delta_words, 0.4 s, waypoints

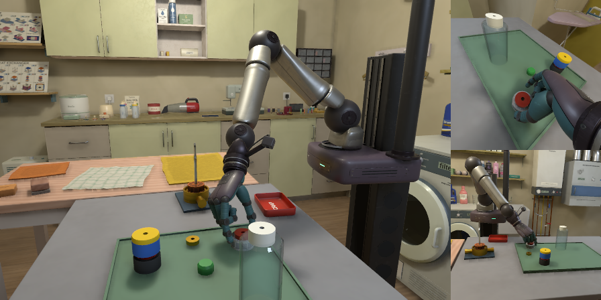R 34 319 593, 30 91 -27, -68 0 -74, 44, tips 15 6 124, 15 87 126, 6 44 74, -10 40 65, -21 39 59. Base. Camera 1187, 0 22 97, 100 0 0

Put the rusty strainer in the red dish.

R left 8 up 57 away 16 cw 4 close 1t500501500i500500500m500500501r500500501l500500500 B500500500
